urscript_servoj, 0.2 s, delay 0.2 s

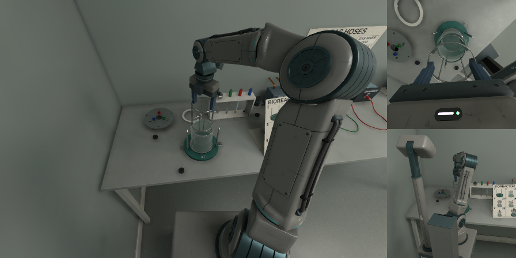R joints 25 25 51 95 -21 70 -111, 535 113 298, 0 0 -100, -62 -78 0, 80. Torso joints 573. Base. Camera 2 151 733, 67 0 -74, 1 -100 0
servoj([0.4403, 0.4341, 0.8986, 1.6622, -0.3580, 1.2222, -1.9307])
rq_move(69)
set_torso([0.573])
set_base([0.000, 0.000, 0.0000])

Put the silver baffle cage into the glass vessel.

servoj([0.4624, 0.5093, 0.8962, 1.6326, -0.3192, 1.2456, -1.9765])
rq_move(51)
